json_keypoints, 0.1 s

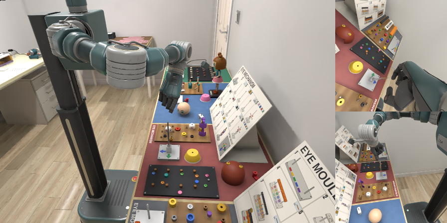R 420 -170 201, -20 13 -97, -10 -99 -12, 11, tips 18 29 106, 18 66 108, 6 43 74, -10 40 66, -21 39 60. Base. Camera 473 -872 615, -8 85 -52, 100 8 -4
{"arm": {"points": [443.8, -186.4, 317.4, 421.0, -155.3, 202.7, 418.1, -185.5, 199.2], "thumb": [17.9, 28.9, 105.9], "index": [17.5, 65.7, 107.5], "middle": [6.4, 43.2, 74.1], "ring": [-9.8, 40.1, 66.2], "little": [-20.9, 38.8, 59.6]}, "base": [0.0, 0.0, 0.000]}

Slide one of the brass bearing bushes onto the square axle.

{"arm": {"points": [441.5, -172.0, 305.6, 420.8, -139.9, 190.9, 412.9, -169.1, 188.1], "thumb": [17.8, 28.7, 105.9], "index": [17.4, 64.9, 107.3], "middle": [6.4, 43.1, 74.0], "ring": [-9.8, 40.2, 66.1], "little": [-20.6, 38.7, 59.7]}}
